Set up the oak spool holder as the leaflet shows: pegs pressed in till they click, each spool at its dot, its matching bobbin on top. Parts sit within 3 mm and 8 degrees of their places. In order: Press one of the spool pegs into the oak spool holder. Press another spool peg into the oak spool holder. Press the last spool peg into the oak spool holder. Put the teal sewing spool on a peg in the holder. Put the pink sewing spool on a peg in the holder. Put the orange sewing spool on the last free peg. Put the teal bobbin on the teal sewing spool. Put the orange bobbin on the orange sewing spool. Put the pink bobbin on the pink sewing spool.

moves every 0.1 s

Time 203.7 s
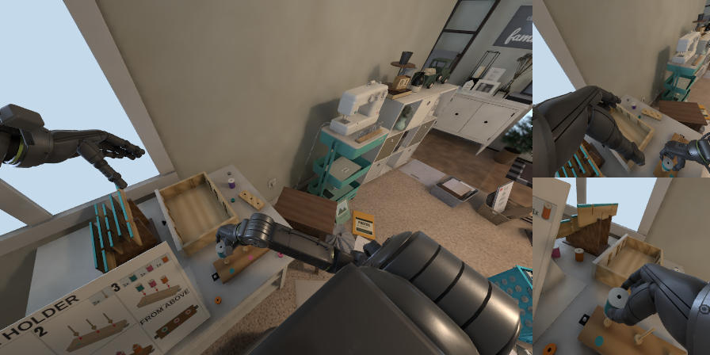C544 R463641316467591474437499578017t513518604i513560605m505537553r491535548l482534544e564620290 L432556318549587510520500402081t513510603i518411604m503410605r489410602l476412586e385561235 E466544

hold
hold
R501510499
R501521500
R501530500
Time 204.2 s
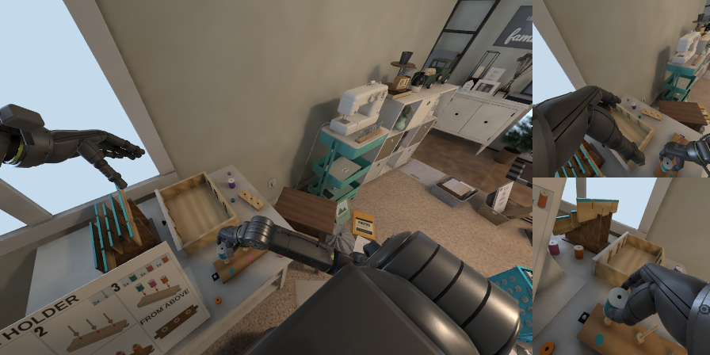C544 R463646316467591474437499578017t513518604i513560605m505537553r491535548l482534544e564621289 L432556318549587510520500402081t513510603i518411604m503410605r489410602l476412586e385561235 E466544

R501533500
R501529499
R501523499
R500515499
R500509499t500509498i501490498r500501499
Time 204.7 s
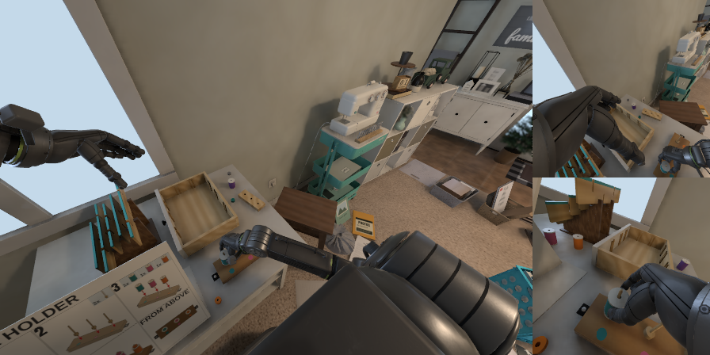C544 R463657316467591474437499578017t513518604i513560605m505537553r491535548l482534544e565622286 L432556318549587510520500402081t513510603i518411604m503410605r489410602l476412586e385561235 E466544

Rt500503500i500497500
R501501500t500499500i500501500r500499500
Rt500499500i500501500r500499500
Rt500498500i500502500
Rt500498500i500502500
Rt500495500i500505500m500500501r500500501l500500501
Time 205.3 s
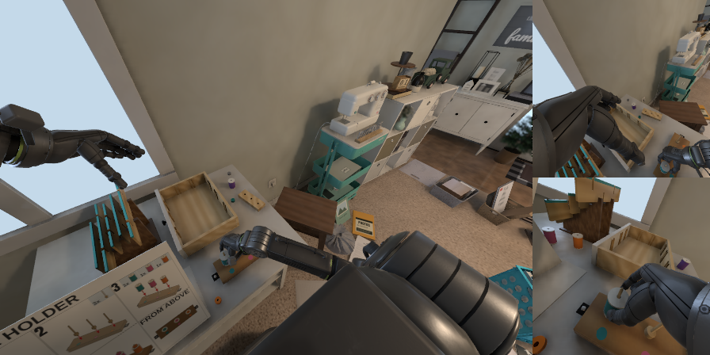C544 R463658316467591474437499578022t513516604i512563606m505537553r492534548l482534544e565622286 L432556318549587510520500402081t513510603i518411604m503410605r489410602l476412586e385561235 E466544

Rt500497500m500499505r500500503l500499503
Rt500498500m500500505r500499503
Rm500500505r500500505l500499504
Rm500500505r500500504
Rl500501502
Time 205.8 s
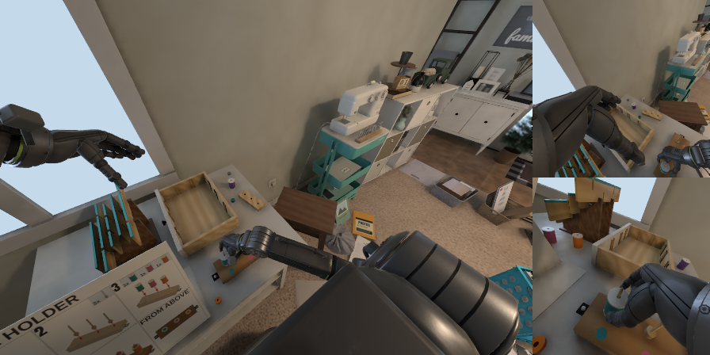C544 R463658316467591474437499578027t513512604i512567606m505537560r492534553l482532548e565622286 L432556318549587510520500402081t513510603i518411604m503410605r489410602l476412586e385561235 E466544

Rr500500502l501500501
Rl501500501
hold
Rl500500501
R501498499t500499500i500501500
R503489501
R507478505
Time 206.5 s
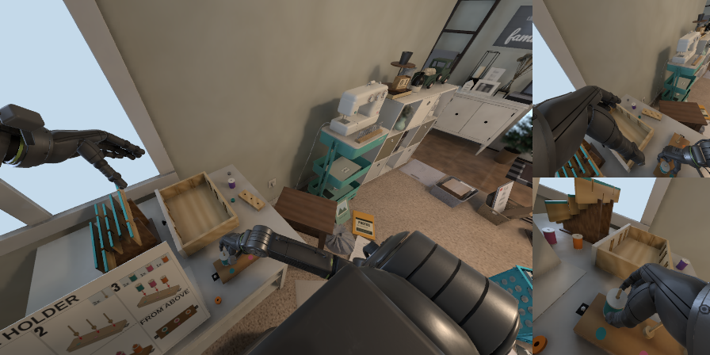C544 R464656316467591474437499578028t513512604i512567606m505536562r492534555l482533550e565622286 L432556318549587510520500402081t513510603i518411604m503410605r489410602l476412586e385561235 E466544

R512463510t500499500
R516454515
R518457522501504502500e514486520
R519469528501509503500
R520482534502515504500
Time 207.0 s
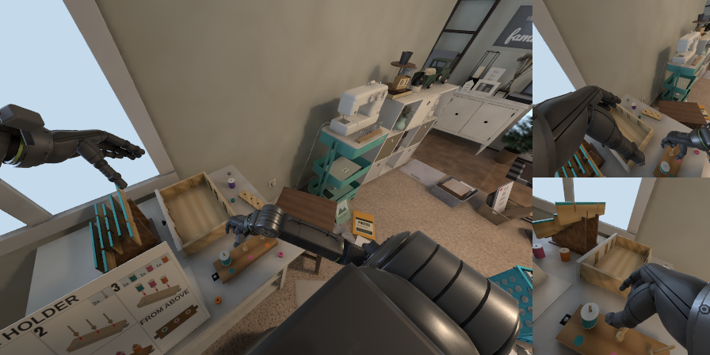C544 R471639326464590478443497582028t513511604i512568606m505537562r492534555l482533550e570617293 L432556318549587510520500402081t513510603i518411604m503410605r489410602l476412586e385561235 E466544

R522491537502518505500
R524497539503520505500
R526499540503521505500
R528500540504521504500
R530501539504521504500
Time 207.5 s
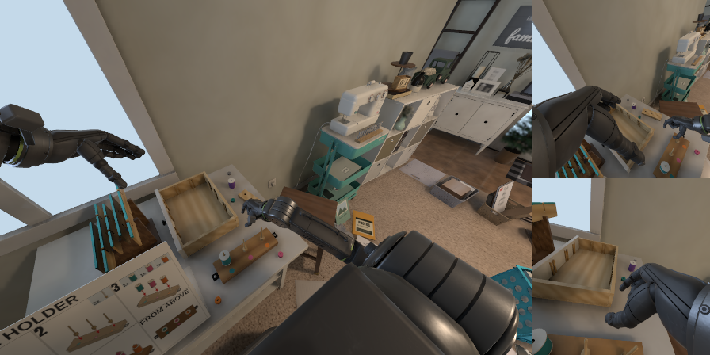C544 R481638344452588494470491595028t513511604i512568606m505537562r492534555l482533550e574616289 L431556318549587510520500402081t513510603i518411604m503410605r489410602l476412586e385561235 E466544

R533500539504521504500
R535500537504521503500
R537499535504522503500
R539499534504522502500
R541499532504522502500e497505489
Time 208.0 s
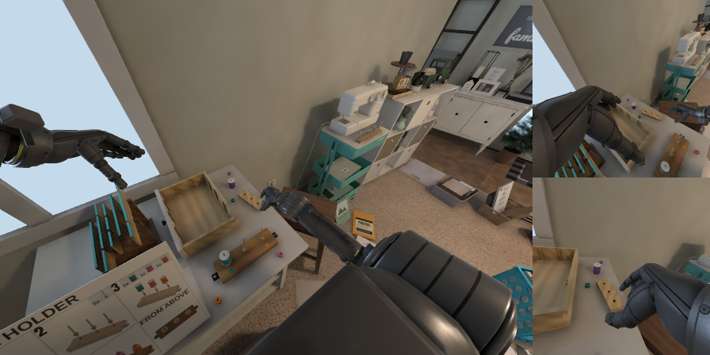C544 R495637360449585512499485599028t513511604i512568606m505537562r492534555l482533550e575618283 L431556318549587510520500402081t513510603i518411604m503410605r489410602l476412586e385561235 E466544

R542499530504522501500e497504490
R543498528504522501500
R545497526504522500500
R547497523503522500500
R548496521503522500500
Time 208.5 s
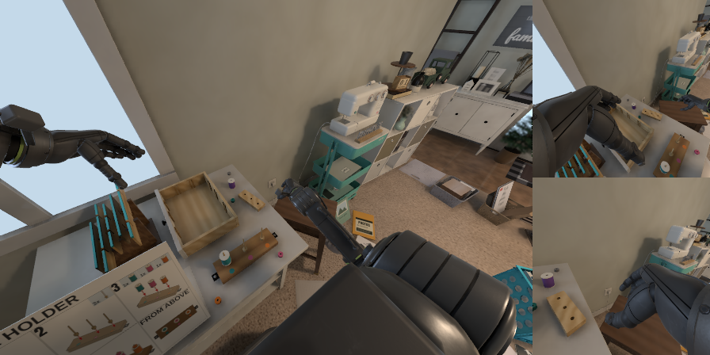C544 R514636374455583532531481593028t513511604i512568606m505537562r492534555l482533550e573620279 L431557318549587510520500402081t513510603i518411604m503410605r489410602l476412586e385561235 E466544

R549496519503522500500
R549496517503522499500e493505497
R550495514502522498500e493504498
R550494511501522498500e493503500
R550493509501522498500e492503501
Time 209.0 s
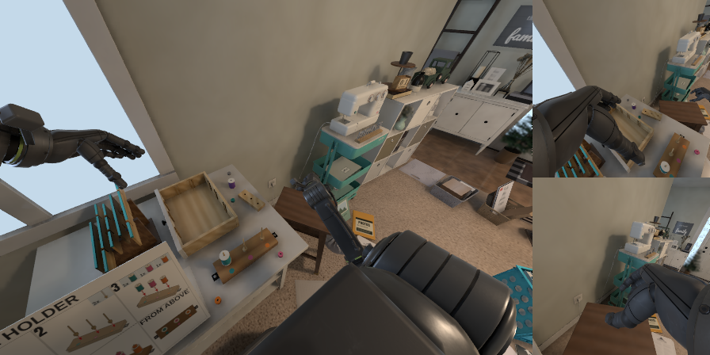C544 R538634382470582548561478576028t513511604i512568606m505537562r492534555l482533550e571621277 L431556318549587510520500402081t513510603i518411604m503410605r489410602l476412586e385561235 E466544

R550493506500522498500e493503503
R550492504500522498500e493502504
R549491502499523498500e494501506
R548490499498523499500
R547489497498522499500e487503509
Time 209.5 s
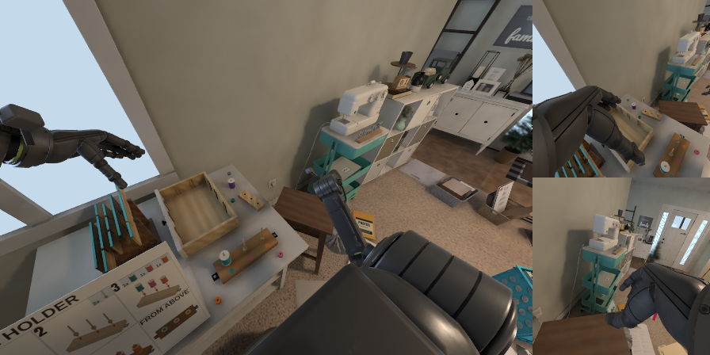C544 R560630385488583554582477552028t513511604i512568606m505537562r492534555l482533550e569622279 L431556318549587510520500402081t513510603i518411604m503410605r489410602l476412586e385561235 E466544

R545488494497522499500e477506509
R543487492496522499500e467508512
R541486490495522499500e464507517
R539485489494521500500e453505522
R536483487494521501500e438501530
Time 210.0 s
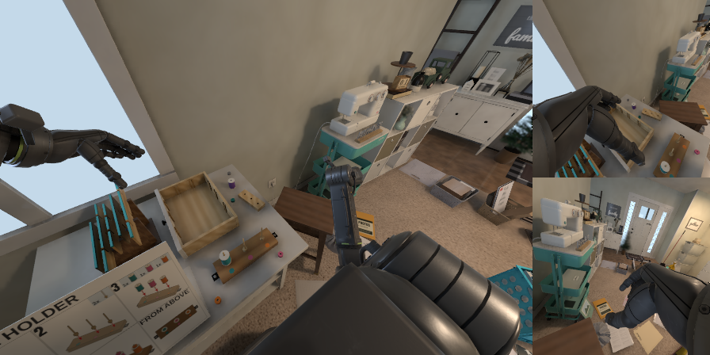C544 R578624382504586551594479528028t513511604i512568606m505537562r492534555l482533550e556625284 L431556318549587510520500402081t513510603i518411604m503410605r489410602l476412586e385561235 E466544

R533483485493521502500e429494537
R529482483492521503500e430484543
R525481482491520504500e438475547
R521480481491520505500e445466549
R518478480491519506500e452459550
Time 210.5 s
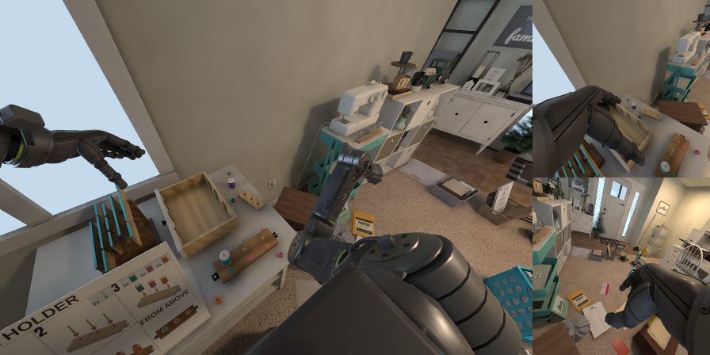C544 R593615374513592537599488497028t513511604i512568606m505537562r492534555l482533550e529618302 L432557318549587510520500402081t513510603i518411604m503410605r489410602l476412586e385561235 E466544

R514476479491519508500e459452550
R511474478491518509500e466446548
R507472477491517511500e471440545
R504470476491516512500e476435541
R500469474492515513500e481432536
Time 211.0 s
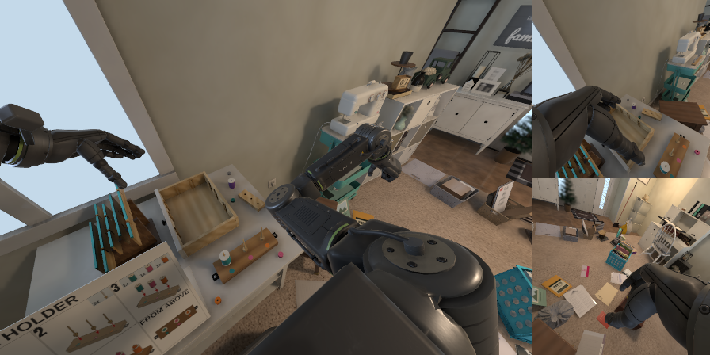C544 R597604364505597523596502472028t513511604i512568606m505537562r492534555l482533550e514594322 L432556318549587510520500402081t513510603i518411604m503410605r489410602l476412586e385561235 E466544

R499467472493515513500e485429531
R501466466496516512500e489428525
R508467460499516510500e494429520
R520476456503516503500e500440514
R532488457506514495500e504463509
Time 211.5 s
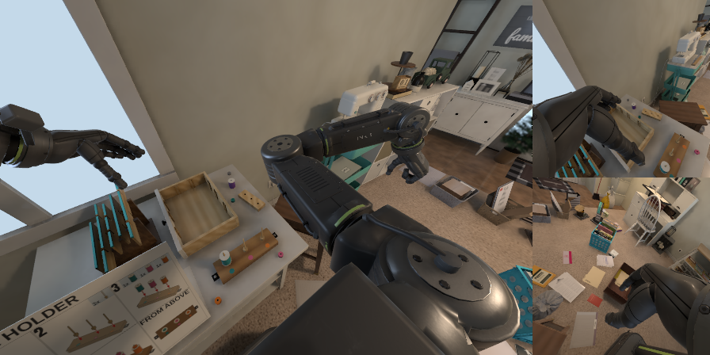C544 R601591348497597523586514451028t513511604i512568606m505537562r492534555l482533550e510564333 L432556318549587510520500402081t513510603i518411604m503410605r489410602l476412586e385561235 E466544

R539499461507512487500e509491505
R542505465506511484500e515518503
R537507472505509484500e514531500
R530507478504507487500e512528499
R518504486502504491500
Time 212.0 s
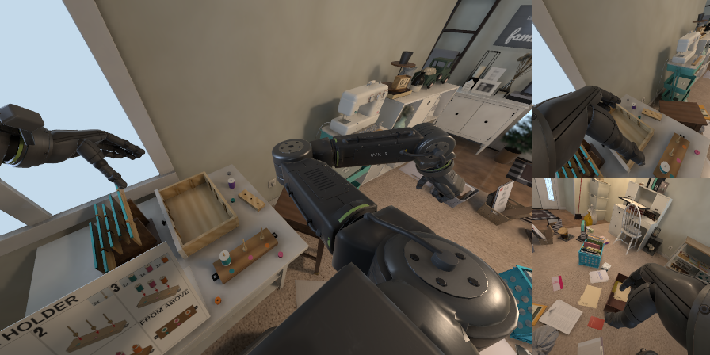C544 R617594336520593530580502440028t513511604i512568606m505537562r492534555l482533550e516567334 L432556318549587510520500402081t513510603i518411604m503410605r489410602l476412586e385561234 E466544

hold
hold
hold
hold
E501500
E513500
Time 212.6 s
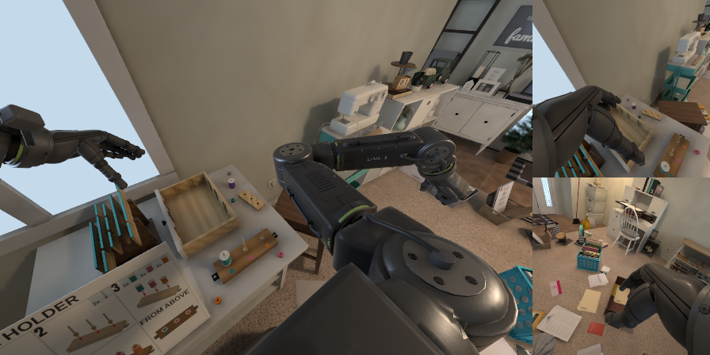C544 R619594335523593530579500439028t513511604i512568606m505537562r492534555l482533550e516569334 L432557318549587510520500402081t513510603i518411604m503410605r489410602l476412586e385561235 E466544

E536501
E565501
E595502
E622502
E644503
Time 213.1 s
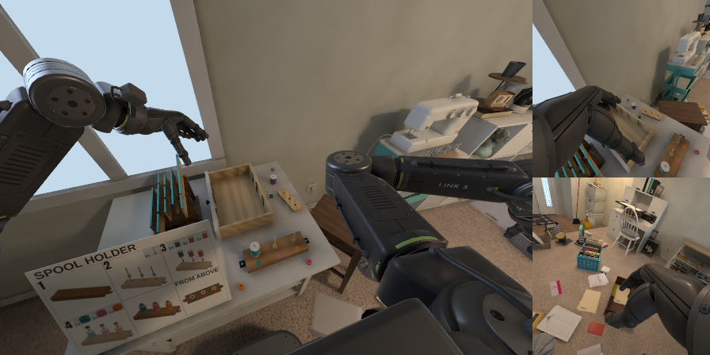C544 R648594287532593520553500415028t513511604i512568606m505537562r492534555l482533550e552569322 L467556337549587492484500401081t513510603i518411604m503410605r489410602l476412586e394561275 E486544

E659503
E666503
E665503
E656503
E640503
